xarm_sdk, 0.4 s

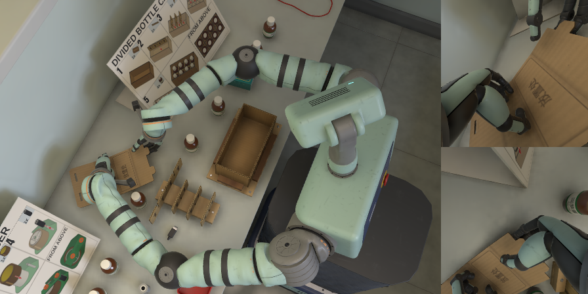R 632 91 40, 54 57 -62, -44 -44 -78, 23, tips 13 22 104, 18 57 106, 3 58 105. L 688 180 0, -3 -5 -100, -72 70 -1, 20, tips 14 -17 90, 14 -62 91, 5 -37 62. Base. Camera 215 419 1326, 14 -32 -94, -91 -41 0
right.set_servo_cartesian([632.2, 90.9, 40.5, -128.4, 0.7, -44.1])
right.set_gripper_position(242)
right.move_thumb(12.7, 21.9, 104.5)
right.move_index(17.8, 57.4, 105.9)
right.move_middle(3.4, 57.6, 105.4)
left.set_servo_cartesian([688.5, 179.9, -0.4, -179.5, -3.2, -134.3])
left.set_gripper_position(209)
left.move_thumb(13.6, -16.9, 89.8)
left.move_index(13.7, -62.1, 90.6)
left.move_middle(5.3, -36.6, 62.2)
base.move(0.0, 0.0, 0.0)

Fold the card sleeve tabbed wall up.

right.set_servo_cartesian([653.3, 110.5, 81.4, -128.4, 0.7, -43.6])
right.set_gripper_position(231)
right.move_thumb(12.7, 22.4, 104.6)
right.move_index(17.7, 55.8, 105.5)
right.move_middle(3.4, 56.1, 105.4)
left.set_servo_cartesian([689.0, 180.1, -6.2, -179.7, -3.4, -134.4])
left.set_gripper_position(214)
left.move_thumb(13.5, -16.0, 91.4)
left.move_index(13.3, -61.9, 91.0)
left.move_middle(5.4, -36.7, 61.6)
